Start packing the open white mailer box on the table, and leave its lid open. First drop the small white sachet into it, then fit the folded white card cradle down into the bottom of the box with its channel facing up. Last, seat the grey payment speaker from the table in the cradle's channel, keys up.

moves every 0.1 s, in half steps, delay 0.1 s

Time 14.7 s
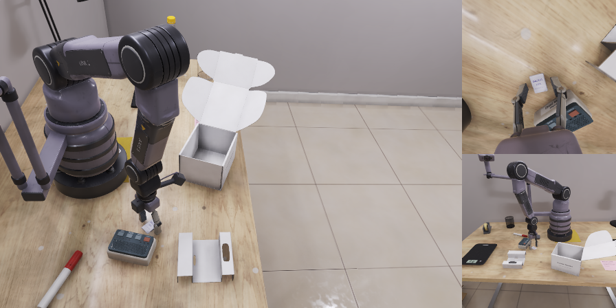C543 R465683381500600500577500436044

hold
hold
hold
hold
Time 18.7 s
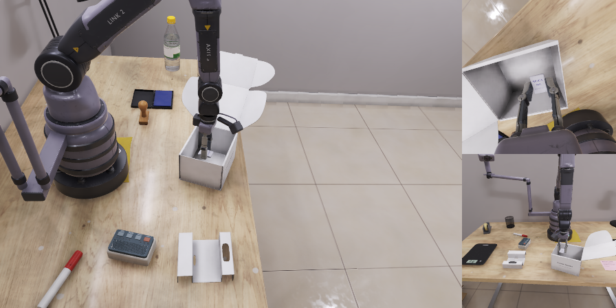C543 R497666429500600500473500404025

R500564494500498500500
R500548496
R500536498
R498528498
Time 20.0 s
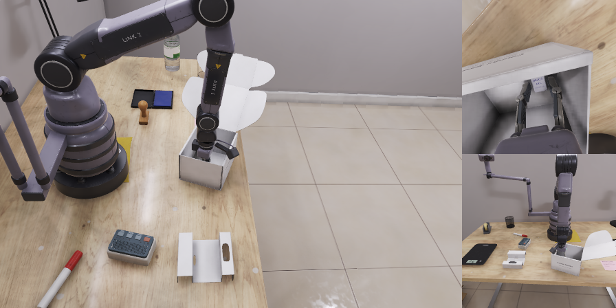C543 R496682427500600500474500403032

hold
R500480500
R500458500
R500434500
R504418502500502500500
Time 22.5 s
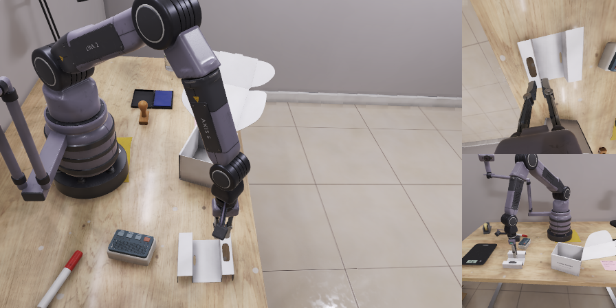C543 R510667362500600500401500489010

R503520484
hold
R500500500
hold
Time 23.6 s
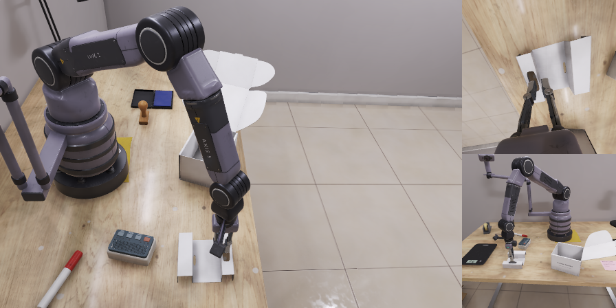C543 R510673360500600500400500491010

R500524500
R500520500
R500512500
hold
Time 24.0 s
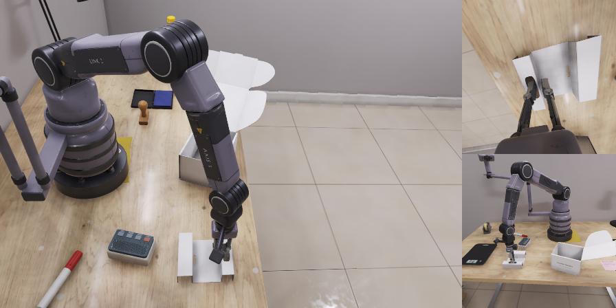C543 R510678360500600500400500491010

hold
R500500500500500500490
hold
hold
hold
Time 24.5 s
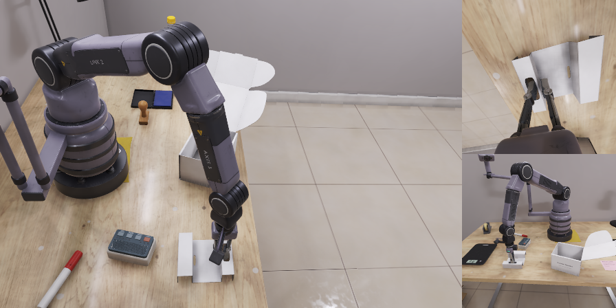C543 R510678360500600500400500491003

hold
hold
R498478500
R498456502
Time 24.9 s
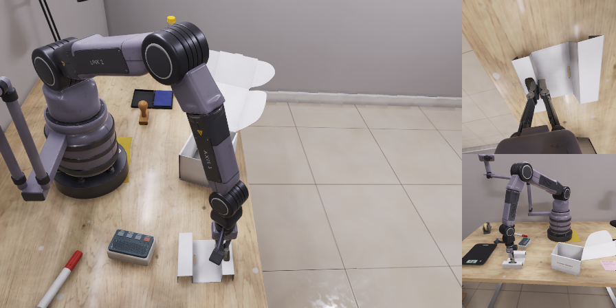C543 R510678360500600500400500491000

R500442508500498500500
R499434518500494500500
R496428538500484500500
R493424560500476500500
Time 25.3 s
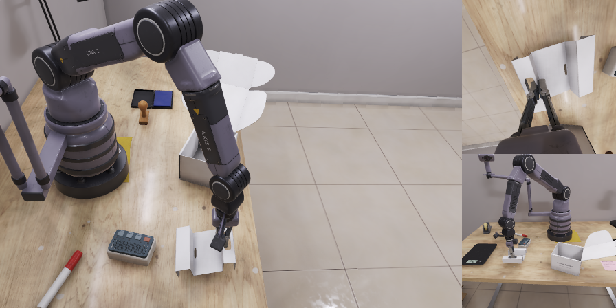C543 R510665362500600500401500488000

R492428575500470500500
R492434577500466500500
R492442575500464500500
R494450572502464500500
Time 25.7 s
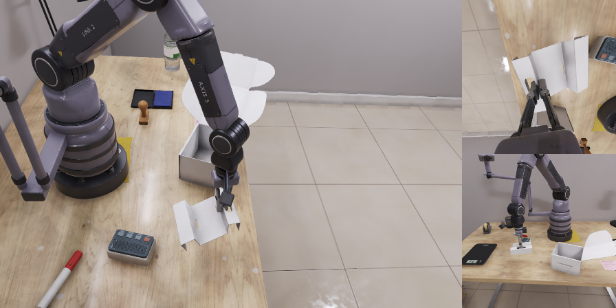C543 R508649378500600499406500465000

R494456572502464502500
R494460572500464502500
R492464573500464500500
R492466573500464500500
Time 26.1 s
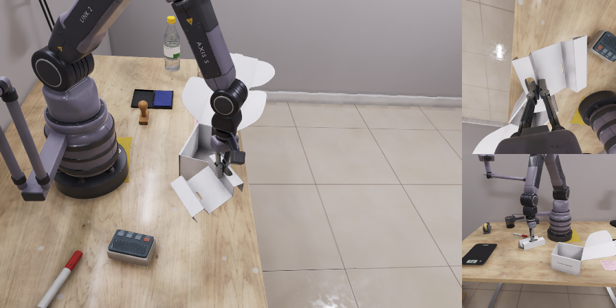C543 R507640394500600500419500441000

R492470575500464500500
R492474579502464500500
R493478581502464500500
R493480585500464500500
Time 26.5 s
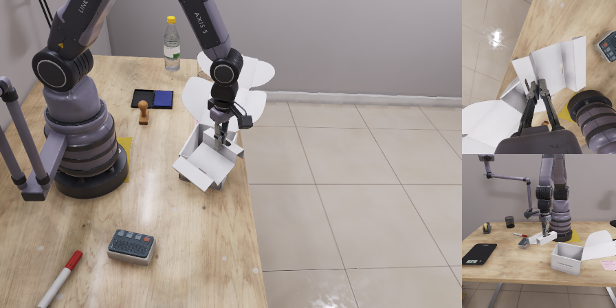C543 R505633411500600500438500421000

R491486593500464500500
R491492597500466500500
R489504597502468500500
R489512593502472500500
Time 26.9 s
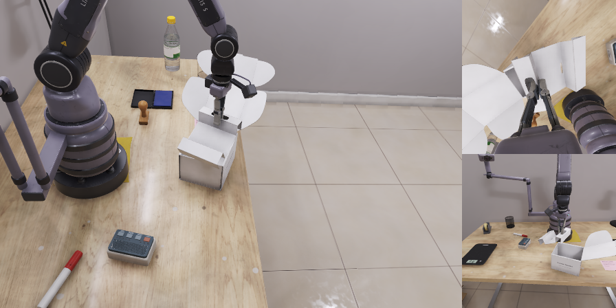C543 R503631431500600499461500408000

R492516571500480500500
R495514546500490500500
R499508522502496500500
R500504506
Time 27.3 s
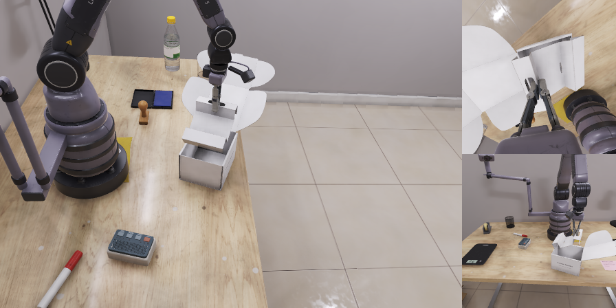C543 R501634445500600500473500404000

hold
R500500500
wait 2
R500520500
R500540500
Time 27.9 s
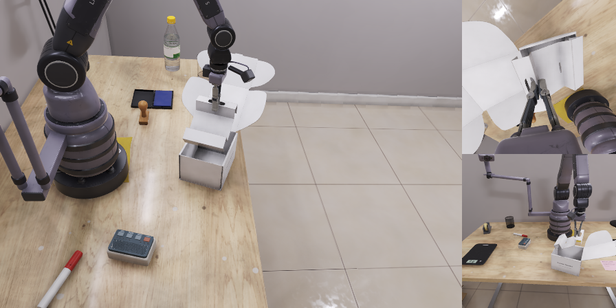C543 R501635445500600501474501404000

R500552500
R502558500
R500562500
R500564500
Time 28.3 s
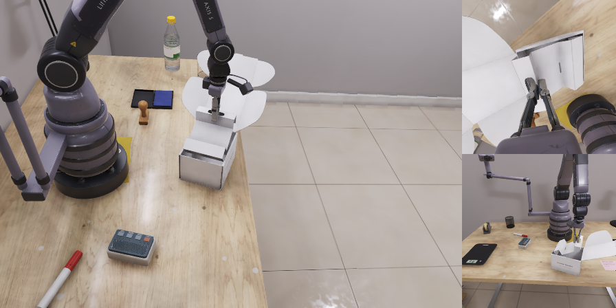C543 R501647445500600500474500404000

R500564496
R500560494
R498554494
R498552496
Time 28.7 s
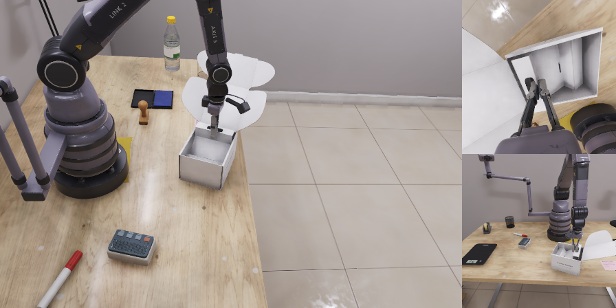C543 R501660444500600500474501403000

R500550502
R505548510
R505544514
R503540514
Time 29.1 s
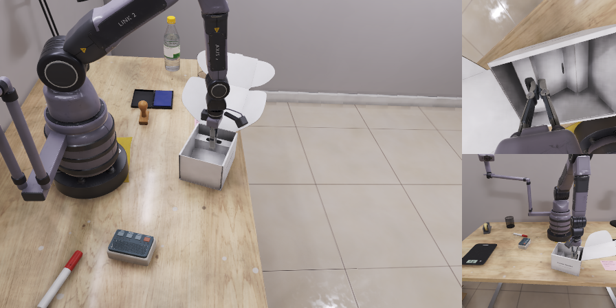C543 R501671445500600500474500404000

R503534510
R502526504
R500514500
R500504500
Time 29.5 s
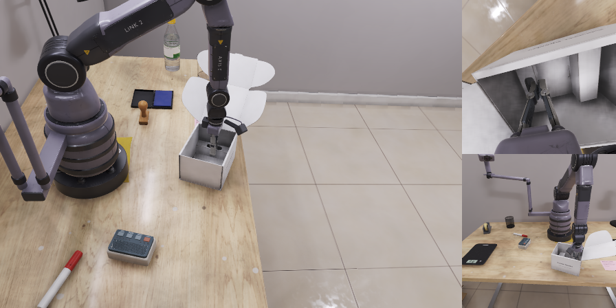C543 R502678447500600500474500404000

hold
hold
R500500500498500500510
R500500500498500500504
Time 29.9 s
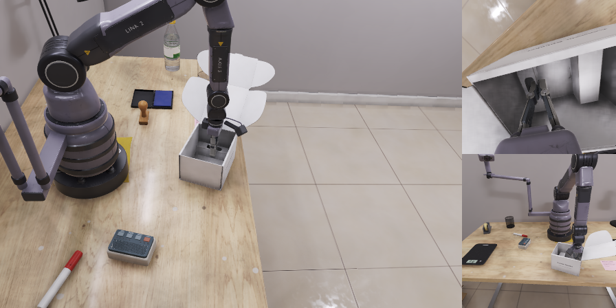C543 R502678447500600500474500404000

hold
R500500498500500500500
hold
hold
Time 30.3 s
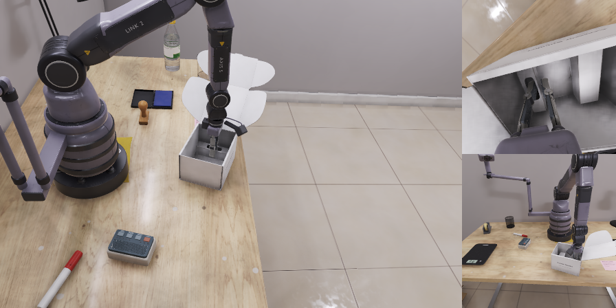C543 R502678447500600500474500404010

hold
R500480500
R500456500
R500432500
R496418494
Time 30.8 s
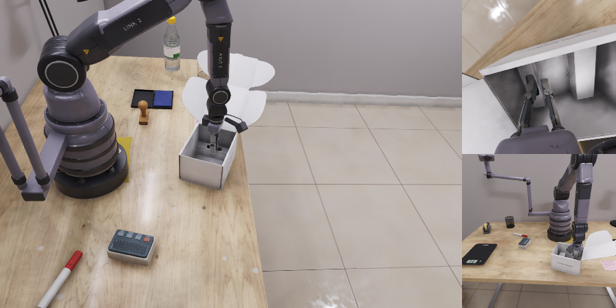C543 R502671447500600500474500404010

R482424463
R468442428500498500500
R459456410
R455464406500498500509
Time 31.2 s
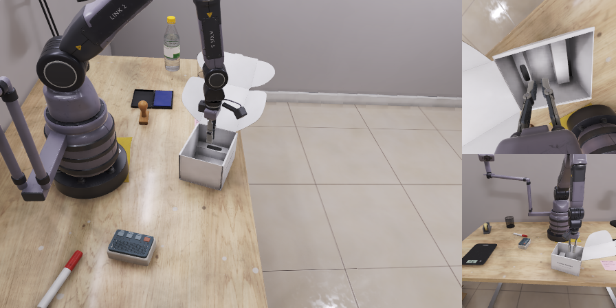C543 R497656436500600500474500403010

R453472405500496500500
R452480403500496500526
R450490403
R448498403498496500533
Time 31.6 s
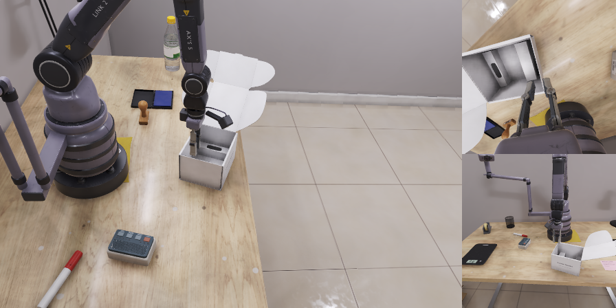C543 R487651415500600501476501403025

R446508403
R447516405500496500533
R447526407500496502500
R449534409500496500520
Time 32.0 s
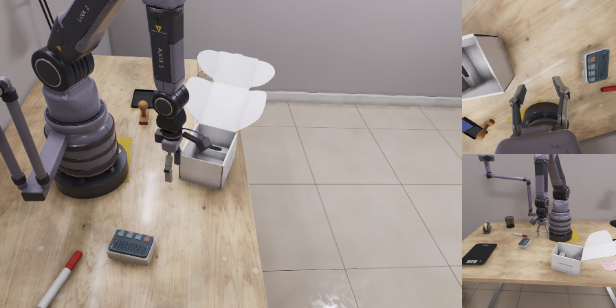C543 R475653394500600500479500402060

R453542411500496500500
R455546410
R457548412498496500500
R459544418
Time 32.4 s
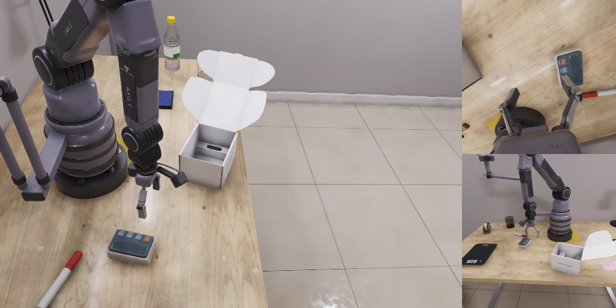C543 R464662375500600500481500402075

R468532436
R479520455
R491510476
R498502492
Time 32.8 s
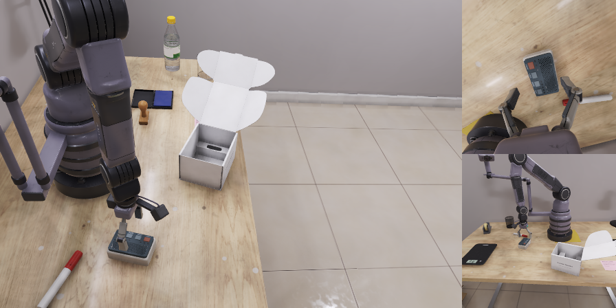C543 R458668362500600500482500402075

hold
hold
hold
R500516500
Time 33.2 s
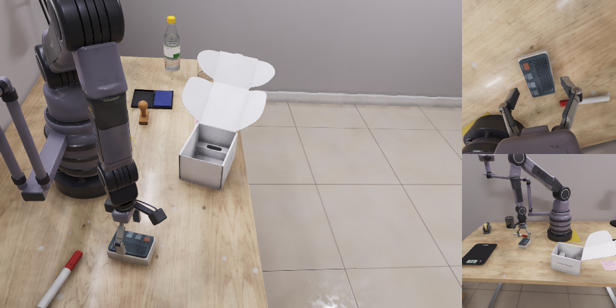C543 R458668362500600500482500402075

R500532500
R500534500
R500526500
R500514500
